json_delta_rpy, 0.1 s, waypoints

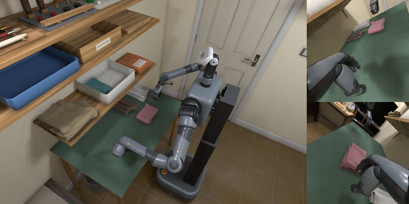R 461 -234 90, 1 0 -100, 19 98 0, 36, tips 17 20 124, 26 73 124, 6 73 124, -15 73 121. L 420 432 120, 0 -1 -100, -70 72 0, 51, tips 17 -13 124, 27 -80 124, 6 -80 124, -16 -80 121. Base. Camera -58 998 1365, 29 -64 -71, -88 -47 7

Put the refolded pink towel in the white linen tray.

{"right": {"position": {"x": 0.2, "y": 0.2, "z": -0.6}, "rotation": {"roll": 0.1, "pitch": 0.1, "yaw": -0.1}, "thumb": {"thumb_x": -0.1, "thumb_y": 0.1, "thumb_z": 0.0}, "index": {"index_x": -0.1, "index_y": -0.1, "index_z": 0.0}, "middle": {"middle_x": 0.0, "middle_y": -0.2, "middle_z": -0.1}, "ring": {"ring_x": 0.2, "ring_y": 0.8, "ring_z": 0.0}}, "left": {"position": {"x": 0.3, "y": 0.3, "z": -0.3}, "thumb": {"thumb_x": 0.1, "thumb_y": 0.4, "thumb_z": 0.1}, "index": {"index_x": -0.3, "index_y": -0.3, "index_z": 0.1}, "middle": {"middle_x": 0.0, "middle_y": -0.1, "middle_z": 0.7}, "ring": {"ring_x": -0.3, "ring_y": 0.0, "ring_z": 0.0}}, "base": {"forward": 0.3, "left": 0.0, "turn_left": 0.0}}
